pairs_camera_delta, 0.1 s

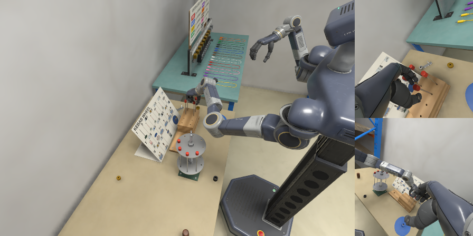R 456 -329 1043, -20 89 40, -97 -14 -18, 50, tips 15 14 124, 21 80 125, 4 79 126, -12 80 122, -28 82 109. L 112 -107 1255, 4 71 70, 66 51 -55, 29, tips 15 -25 125, 24 -69 126, 7 -69 125, -10 -40 66, -21 -39 60. Base. Camera 1753, -4 -71 -71

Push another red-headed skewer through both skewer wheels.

R: position x=+0 y=+0 z=+0 rotation rx=+0.0 ry=+0.0 rz=+0.0 grip=-1 thumb thumb_x=+0 thumb_y=+0 thumb_z=+0 index index_x=+0 index_y=-1 index_z=+1 middle middle_x=+0 middle_y=+0 middle_z=+0 ring ring_x=+0 ring_y=+0 ring_z=+0 | L: grip=-7 thumb thumb_x=+0 thumb_y=-6 thumb_z=+0 index index_x=+0 index_y=+6 index_z=+0 middle middle_x=+0 middle_y=+5 middle_z=+0 ring ring_x=+0 ring_y=+0 ring_z=+0 little little_x=+0 little_y=+0 little_z=+0 | base forward=+0 left=+0 turn_left=+0.0
